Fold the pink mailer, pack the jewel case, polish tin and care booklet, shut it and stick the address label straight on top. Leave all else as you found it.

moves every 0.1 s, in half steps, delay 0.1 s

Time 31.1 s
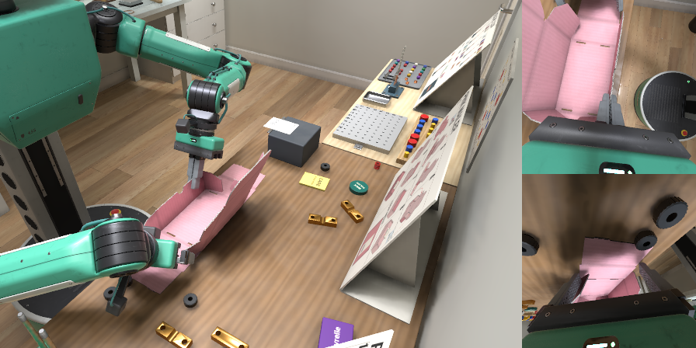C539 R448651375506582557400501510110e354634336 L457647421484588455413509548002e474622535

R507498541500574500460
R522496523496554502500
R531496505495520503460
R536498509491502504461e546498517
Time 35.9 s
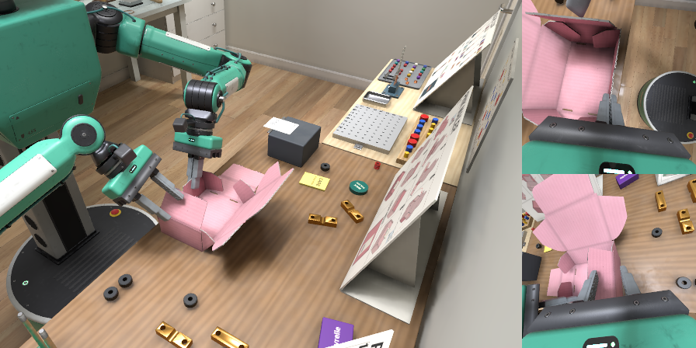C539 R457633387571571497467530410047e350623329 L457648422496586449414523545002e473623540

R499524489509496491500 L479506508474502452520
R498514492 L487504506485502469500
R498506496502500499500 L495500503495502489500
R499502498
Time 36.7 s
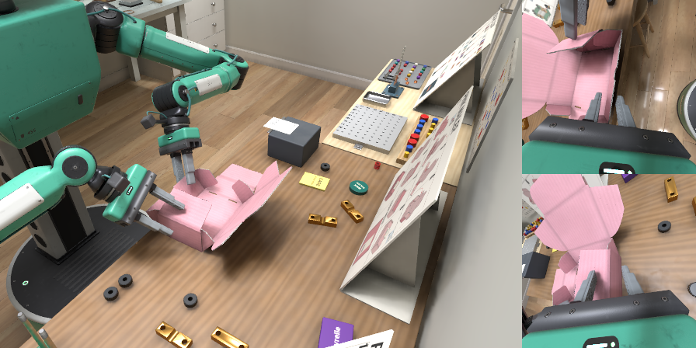C539 R457637385575566504472538412048e344626328 L452645427520575437425553540038e471623547

L554476500533494526529
L569484486539494534500
L570484488541494533529
L569482491541494533500
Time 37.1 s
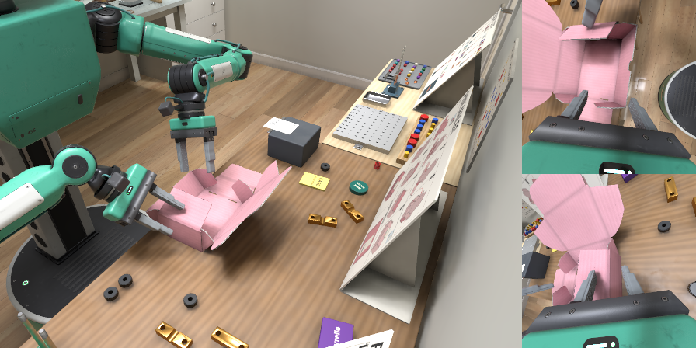C539 R457637385575566504472537412048e344626328 L464639427505590458415526546088e477613537

L563480491537494531500
L538486495524496517500
L509494500509498505500
hold
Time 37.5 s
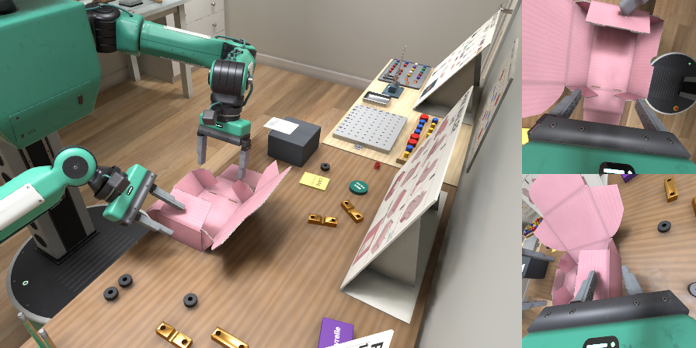C539 R457637385575566504472537412048e344626328 L475636425489597478412500547103e478608527

L499498503
hold
L499500503500500500503
L497510504500498500500
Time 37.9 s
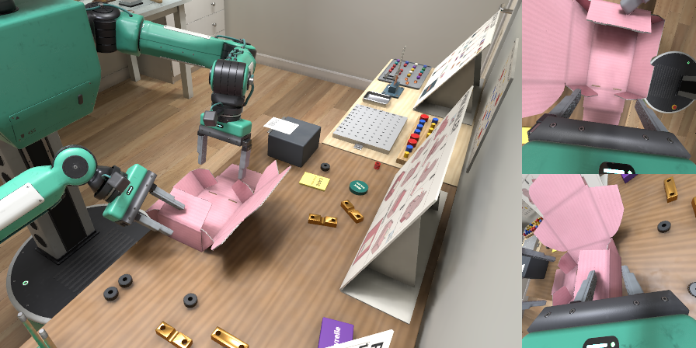C539 R457637385575566504472537412048e344626328 L475636425489597479411500546103e478608526

L494524505499494498500
L494528505
L497522504
L498516501501500502500
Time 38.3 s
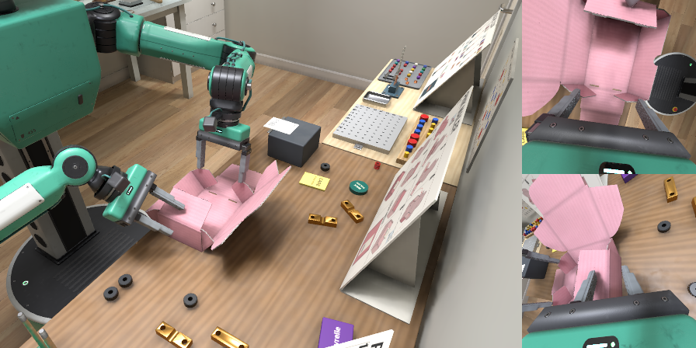C539 R457637385575566504472537412048e344626328 L474640426490597478410501544105e478610528

L500516500502500504476
L501518497503500505500
L503520496503502505460
L504520498501502502475
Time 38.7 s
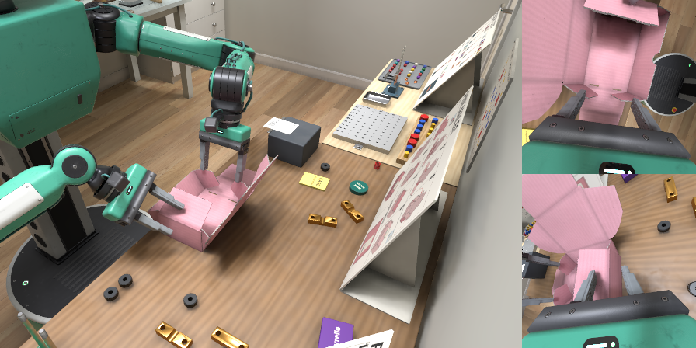C539 R457637385575566504472537412048e344626328 L474641426488597478410499544081e478611528

L503522501502500499474
L504524503501500497500
L502522504499500494482
R513502505 L500522504
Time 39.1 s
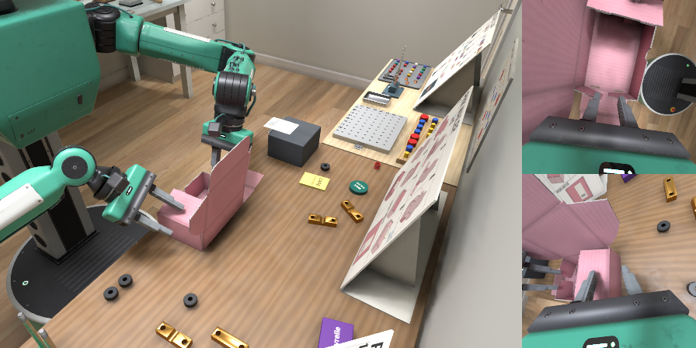C539 R457637385575566504472537412047e344626328 L475643426487597478410498544033e477612528

R531508505 L504522503501500497492
R538510504495504504500
R534510501488506508487
R528512498478510511500 L503522501
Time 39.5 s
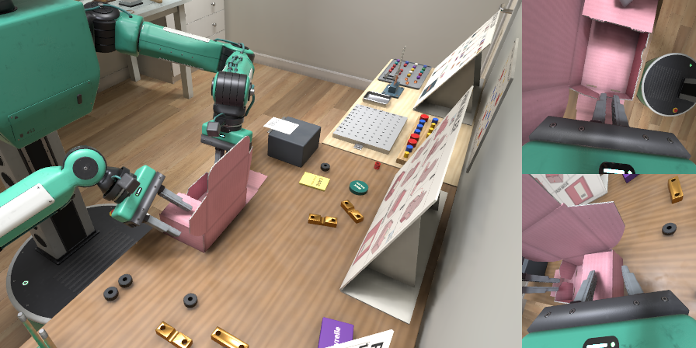C539 R462639386574568501470535411048e352626331 L475643426488597478410499544012e477612528

R519520493470514517490e562496525
R510530493466516521500
R505536496463516520495
R501532497471510514500
